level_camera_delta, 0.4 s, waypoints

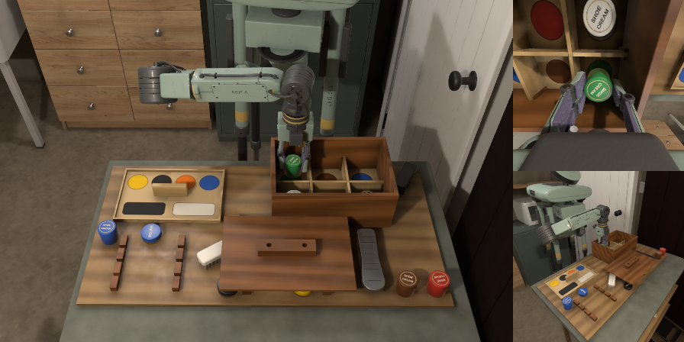R 86 1001 990, 0 100 0, -100 0 0, 42. Base. Camera 1097, -1 72 69, 100 1 0

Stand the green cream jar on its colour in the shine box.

R500531500500500500491
